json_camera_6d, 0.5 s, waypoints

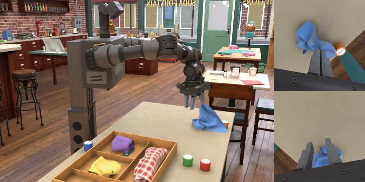R 293 87 1515, 0 97 26, -69 -19 70, 28. L 405 68 1671, 19 97 13, 98 -19 -2, 2. Base. Camera 657, 0 -96 -26
{"right": {"position": [0.293, 0.087, 1.515], "rotation": [-0.726, 0.177, -0.664, -0.687, -0.191, 0.701], "gripper": 0.028}, "left": {"position": [0.405, 0.068, 1.671], "rotation": [-0.007, -0.131, 0.991, 0.981, -0.191, -0.018], "gripper": 0.002}, "base": [0.000, 0.000, 0.000]}

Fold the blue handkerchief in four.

{"right": {"position": [0.293, 0.087, 1.514], "rotation": [-0.718, 0.179, -0.673, -0.696, -0.188, 0.693], "gripper": 0.028}, "left": {"position": [0.375, -0.017, 1.678], "rotation": [-0.005, -0.139, 0.990, 0.983, -0.184, -0.020], "gripper": 0.000}, "base": [0.000, 0.000, 0.001]}
